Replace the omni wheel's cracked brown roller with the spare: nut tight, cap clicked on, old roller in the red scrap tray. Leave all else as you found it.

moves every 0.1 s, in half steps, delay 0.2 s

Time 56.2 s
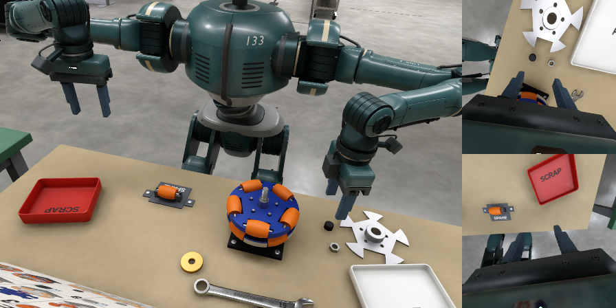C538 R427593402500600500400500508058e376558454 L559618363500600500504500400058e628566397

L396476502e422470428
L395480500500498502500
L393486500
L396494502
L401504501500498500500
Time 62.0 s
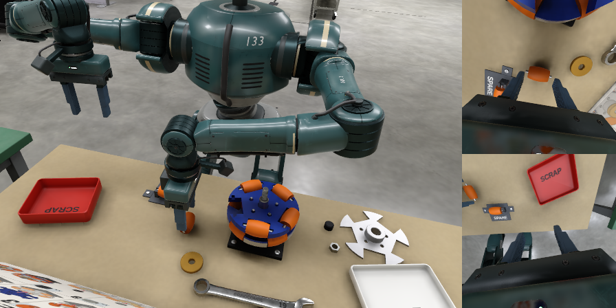C538 R427593402500600500400500508058e376558454 L483633365500600500484500401058e556570361

L561416487500514498500
L581428483500516500500
L593440482502516500500
L598456481502516498500
L602468479500516498500
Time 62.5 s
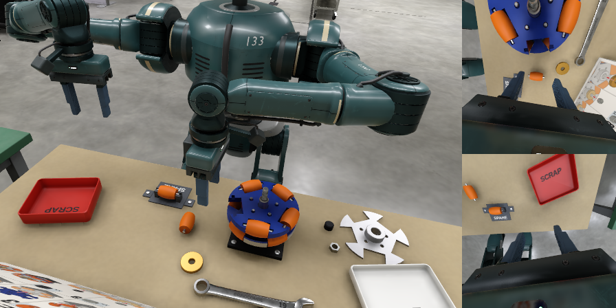C538 R427593402500600500400500508058e376558454 L498611362500600500471499404058e570559362

L606482478500516500500e600496533
L606496478500516498500
L598520479500516498500
L587542482502516498500
L559558487502514500500
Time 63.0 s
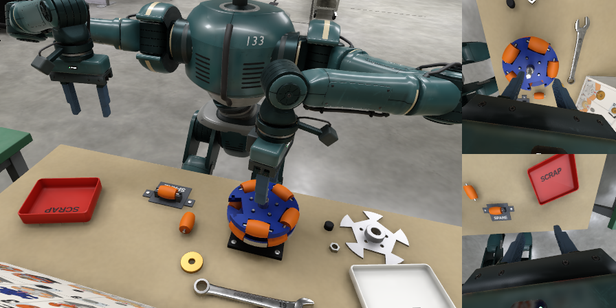C538 R427593402500600500400500508058e376558454 L526605357500600499457499410058e596557370

L532562494500514500500
L514550498
L504532500
L500516500
hold
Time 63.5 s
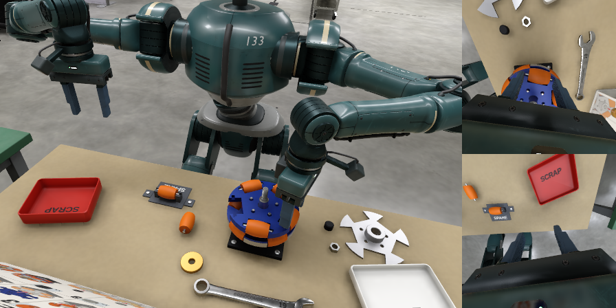C538 R427593402500600500400500508058e376558454 L537619355500600500447500415058e609565376

hold
L500500500500500500473
hold
hold
hold
hold
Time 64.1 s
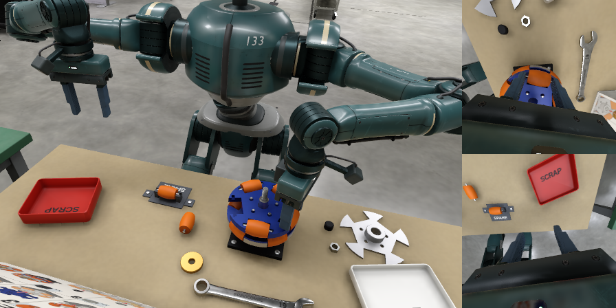C538 R427593402500600500400500508058e376558454 L537620355500600500447500415048e609566376

hold
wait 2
L500488500
L500474500500502500500
L502464498500504500500
L504462496500508500500
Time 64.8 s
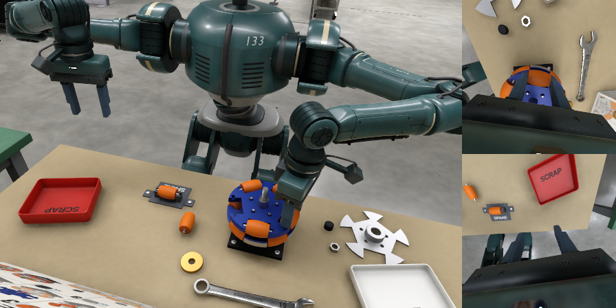C538 R427593402500600500400500508058e376558454 L537620355500600500448500415043e609565376

L511474487500520500500
L517494476500530500500e507496505
L530522460500534500500e511502509
L538548447500534500500
L542562443500534500500
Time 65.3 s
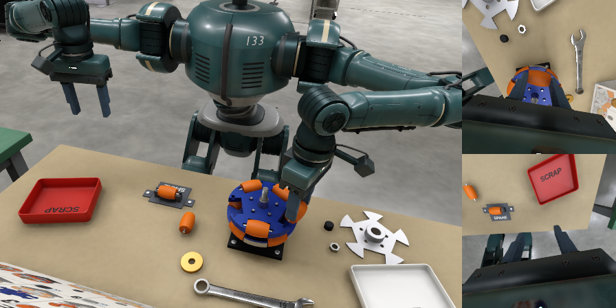C538 R426593402500600500400500508058e376558454 L539612353500600500438500421043e609563377

L542568445500534500500
L541570449498536500500
L535566456498534500500
L523554469500530498500
L512538483500524498500
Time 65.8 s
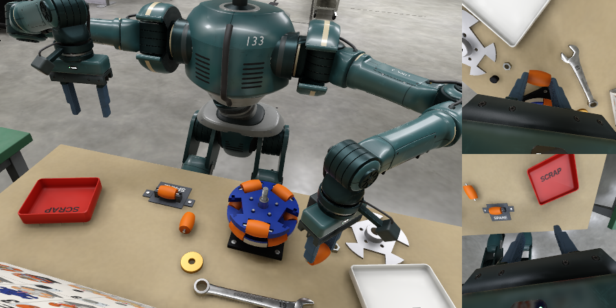C538 R427593402500600500400500508058e376558454 L551629338500600500414500448043e612569379

L503524494498514500500
L502514498
L500508500
hold
hold
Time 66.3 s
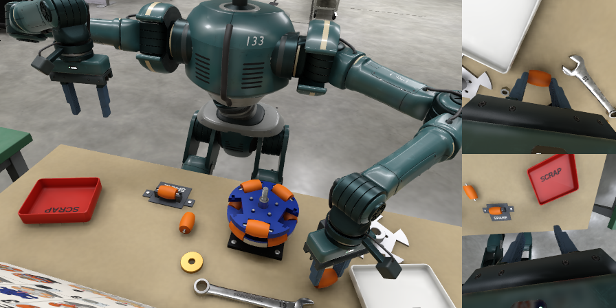C538 R427593402500600500400500508058e376558454 L554638333500600500407500464043e612572379

L500504500500500500515
hold
hold
hold
hold
hold
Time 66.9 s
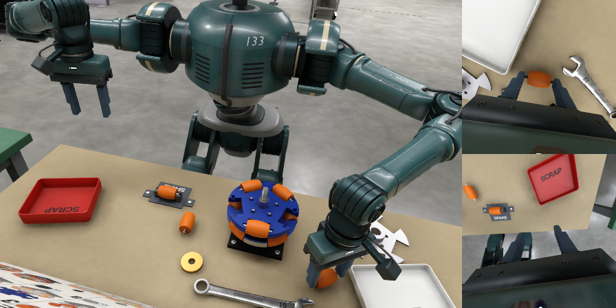C538 R427593402500600500400500508058e376558454 L554639333500600500407500464058e612573379

hold
L500482500
L498462502500500500540
L492438505500508500540
L485420512502516500540
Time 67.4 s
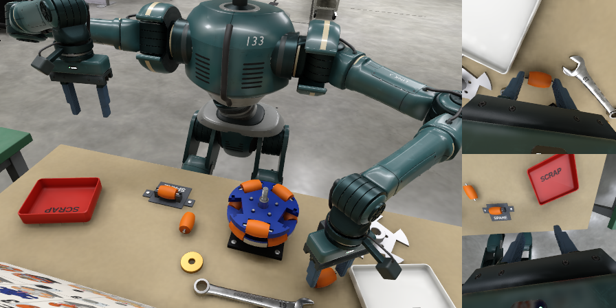C538 R427593402500600500400500508058e376558454 L554638333500600499407500464058e612572379

L466414524502522500540
L448422538500524500540e480466486
L433440550500524500540
L424456557500522500532
L420470559500522500500
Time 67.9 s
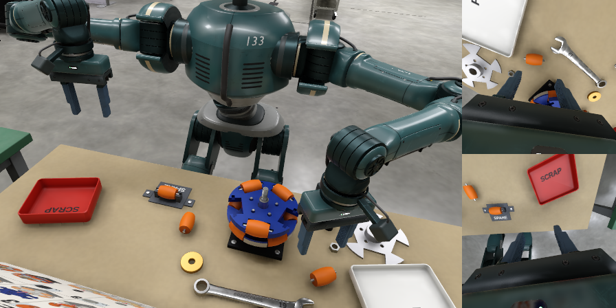C538 R427593402500600500400500508058e376558454 L547618338500600500402500479072e610565378

L422478557500524500500
L437488547502524500500
L455494533502522500500
L474498521502522500500
L485500512500524502500
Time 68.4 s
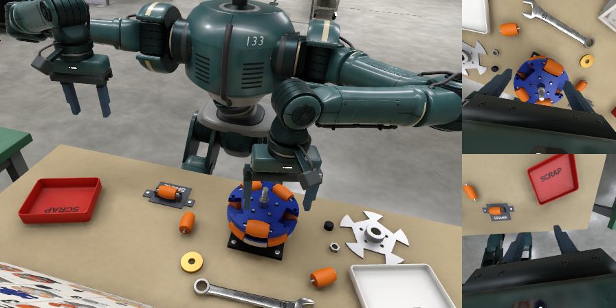C538 R426593402500600500400500508058e376558453 L527610353501600499400501500104e599561371

L491502505500524502500
L494500503500522500500
L498500502500514500500
hold
hold
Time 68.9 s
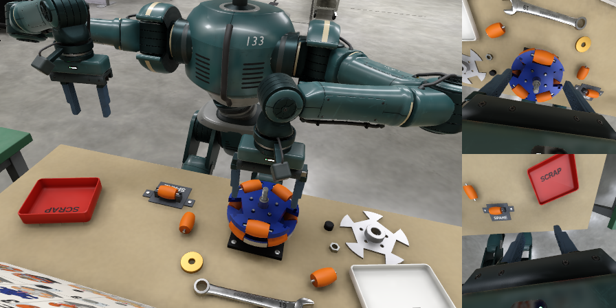C538 R427593402500600500400500508058e376558453 L522609356500600500402500522104e595561369

hold
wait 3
L498512500e500498500
L498526500
L500538500
L500544500
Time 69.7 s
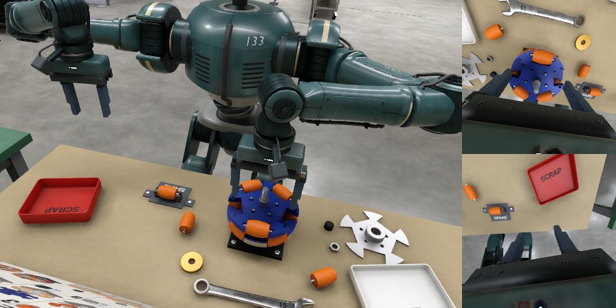C538 R427593402500600500400500508058e376558454 L522610356500600500403500524104e595561369

L500546500
L500542500
L500534500
L500524502
hold
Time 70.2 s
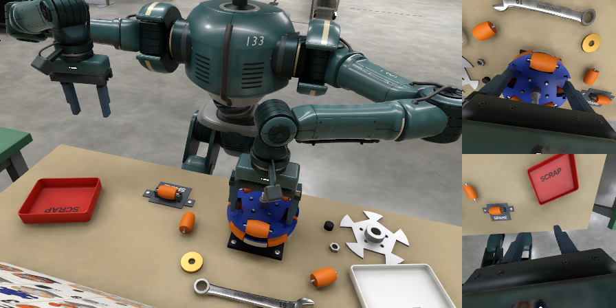C538 R427593402500600500400500508058e376558454 L522622356500600500403500524104e595566369

L500502500
hold
L500500500500500500466
L500500500
hold
hold
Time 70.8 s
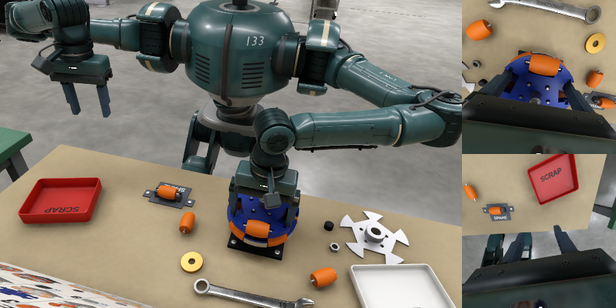C538 R427593402500600500400500508058e376558454 L522625356500600500403500524104e596568369

hold
hold
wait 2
L500492500
L500484500
L500468500
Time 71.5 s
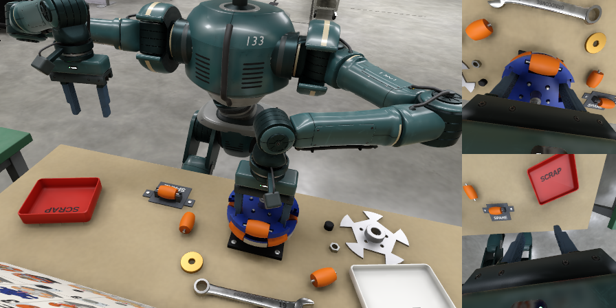C538 R427593402500600500400500508058e376558454 L522625356500600500403500524082e596568369

L500456500
L500446500
R502500500 L500446500
R516504496500502500500 L500450500
R533508492 L500452500
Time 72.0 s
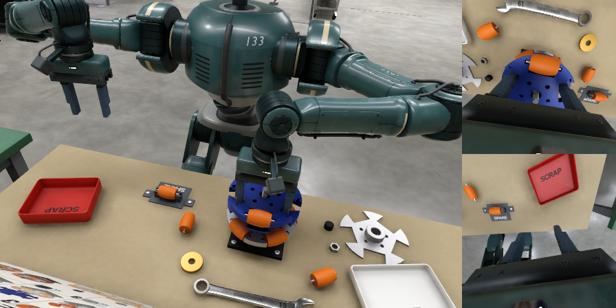C538 R427593402500600500400500508058e376558454 L522615356500600499403500524082e596564369

R563512485500504500500 L500452500e494474501
R586516480 L500452498e494476501
R598520477500504500500e538476407 L497456492e492476501
R602522475e548478404 L494462485
R604520474498504500500e558482403 L491470471
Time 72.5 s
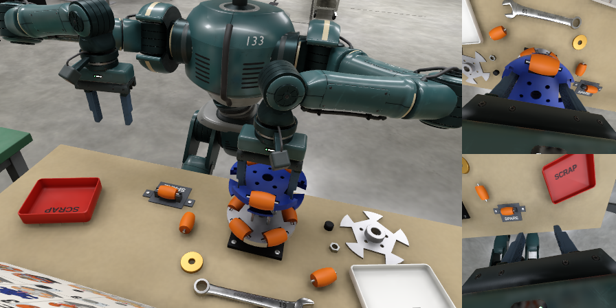C538 R442596399500600501401500510058e380556441 L522603356500600499403500524082e595559369

R604520474e566486406 L485482457
R604520474500504498500e573488413 L479494442
R604520474500504498500 L474506430
R604520472 L471516425
R604520472498504498500 L471522423
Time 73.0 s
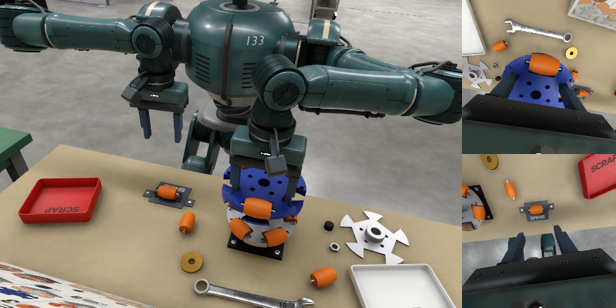C538 R470601392499600501401499514058e397551415 L518599344500600500403500524082e590556367

R604520474 L474526428
R602520475500504498500 L477526436
R604520474500504498500 L482522448
R604520474498504498500e601502467 L486516461
R602520475 L492506479
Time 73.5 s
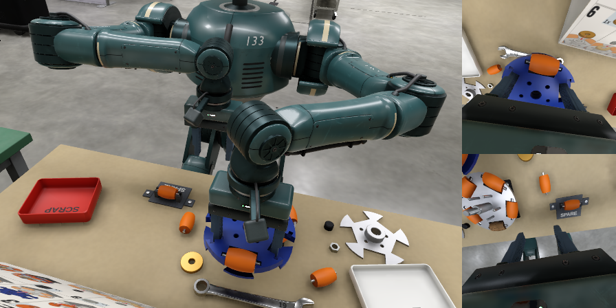C538 R498607385500600501402499517058e422551398 L512607325500600500403500524082e577559363

R598518475498504500500
R578516479
R557510484500504498500 L500494502502500500500
R535506488 L500494502
R521502494498504498500
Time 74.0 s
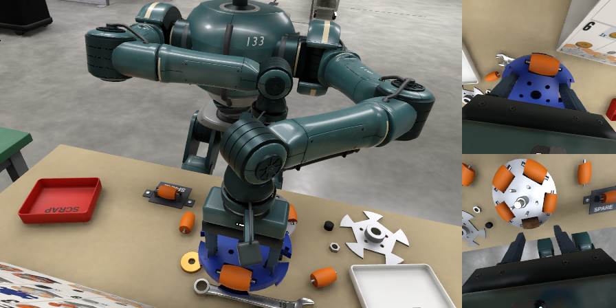C538 R523612379499600501402499520058e448553391 L510609321500600499403500524082e572561362

R512502497
R506500499500504500500
R504500500500502500500
hold
hold
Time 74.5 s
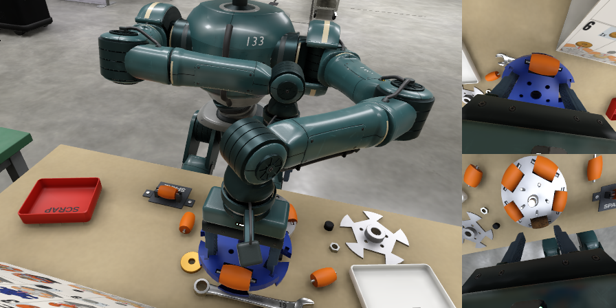C538 R528613378500600500403500524058e454554391 L510609321500600499403500524082e572561362

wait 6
R498500502 L500494502
hold
hold
L500494502
hold
R500502502
R500516502
R498534504
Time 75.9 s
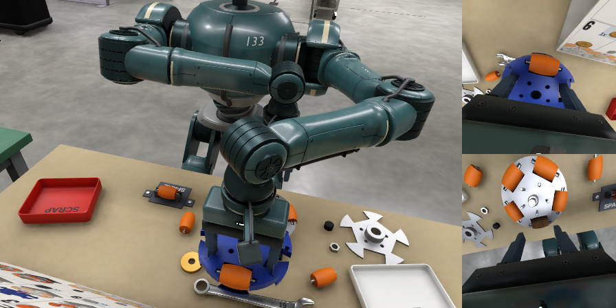C538 R528613378500600500403500524058e454554391 L510609321500600499403500524082e572561362

R496552504500502498500
R496560504
R498552502
R500532502
R500514500
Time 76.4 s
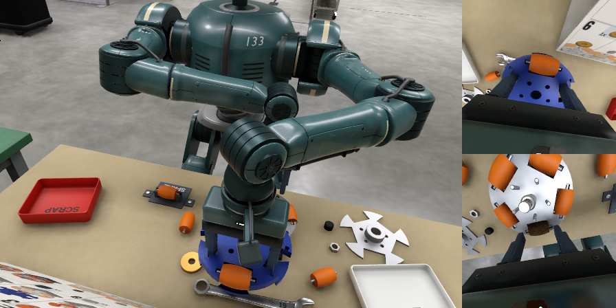C538 R527625379501600500403501525058e453560390 L510608321500600499403500524082e572561362

hold
hold
R500500502500500500472
hold
hold
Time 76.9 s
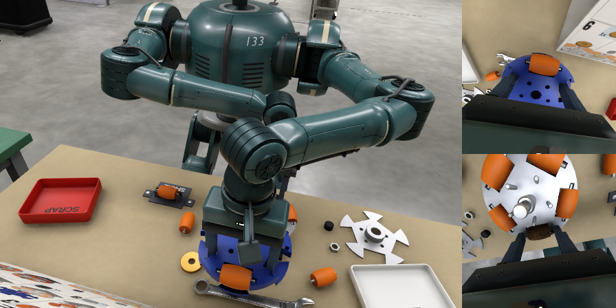C538 R527628379501600500403501525058e453562390 L510609321500600499403500524082e572561362

hold
hold
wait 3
R500486500
R498472500
R496460500
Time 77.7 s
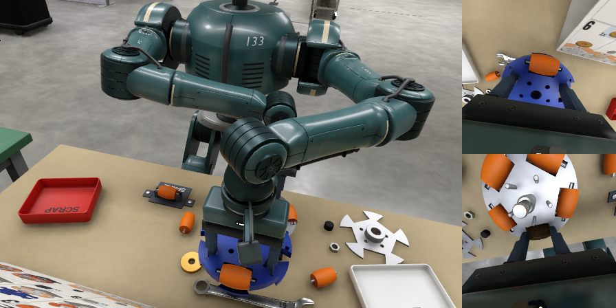C538 R527628379501600500403501525043e453562390 L510609321500600499403500524082e572561362

R490454501
R464456502
R434464503
R408476504
R396484504 L498494502
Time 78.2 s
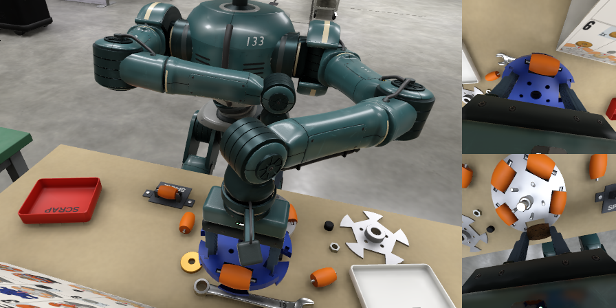C538 R525619379501600500403501525043e449557391 L510609321500600499403500524082e572561362

R392492504
R392498504
R392502502e404498541
R390504502
R390504504
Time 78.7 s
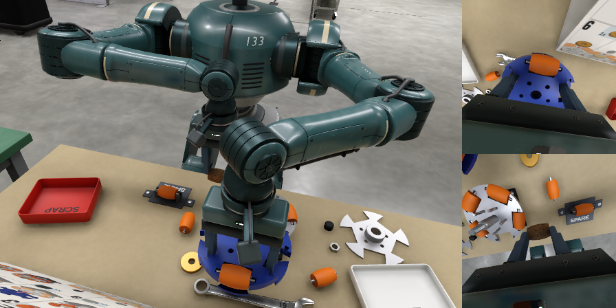C538 R496614380501600500403501525043e422555397 L510608321500600499403500524082e572561362

R392506504
R392506504
R392508504
R392510504e436508574
R392510504
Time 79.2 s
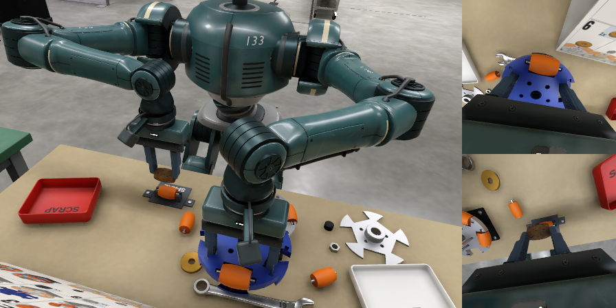C538 R466616380501600500403501524043e398557412 L510608321500600499403500524082e572561362

R394508502
R394510502
R392512502
R392512504
R394512504
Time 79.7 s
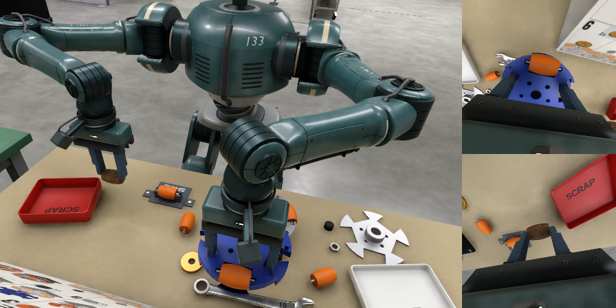C538 R437619381501600500403501525043e382561433 L510608321500600499403500524082e572561362

R400512503e484506552
R420510503e490500537
R444506502
R470502501
hold
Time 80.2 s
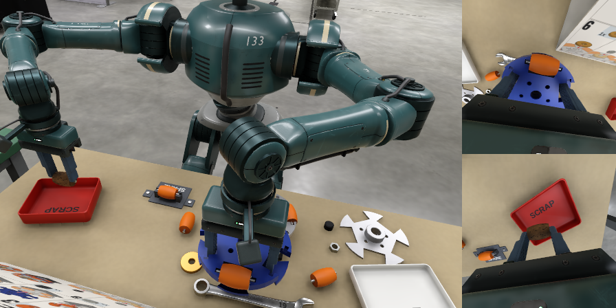C538 R410622381501600500403501525043e376564449 L510608321500600499403500524082e572561362

hold
hold
hold
R502514500
R502528500
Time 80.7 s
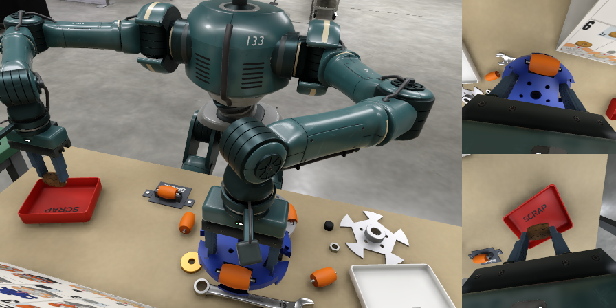C538 R406622381500600500403500525043e376564450 L510608321500600499403500524082e572561362

R500546498
R500554500
R500550500
R500540500500500500500
R500528500
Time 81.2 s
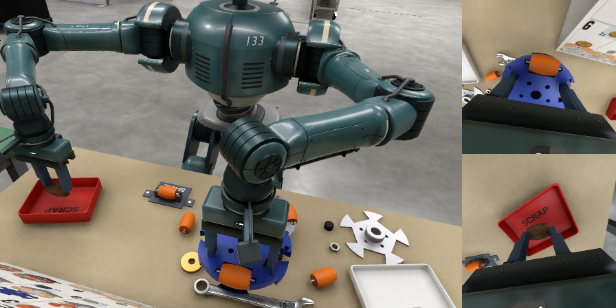C538 R406632381500600500403500524043e376567449 L510608321500600499403500524082e572561362

R500516502
R500506502
R500502500
hold
hold
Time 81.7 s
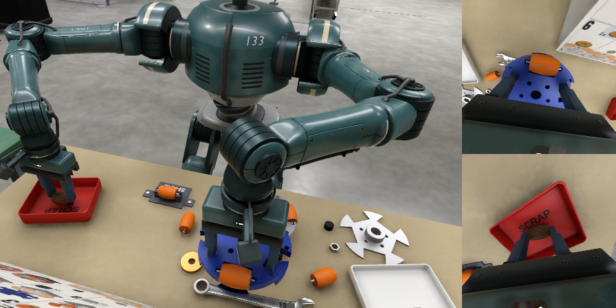C538 R406638381500600500403500524043e376569449 L510608321500600499403500524082e572561362

R500502500500500500511
hold
hold
hold
hold
hold
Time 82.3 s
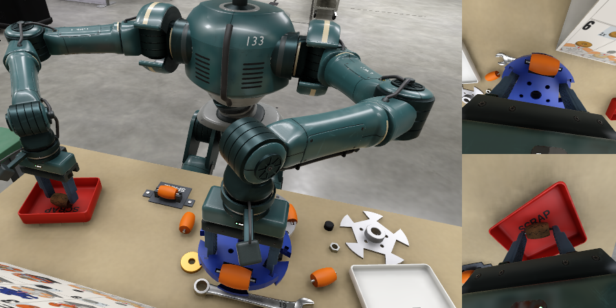C538 R406639381500600500403500525054e376569448 L510608321500600500403500524082e572561362

hold
R500486502
R500470502500500500504
R508456501
R521448504
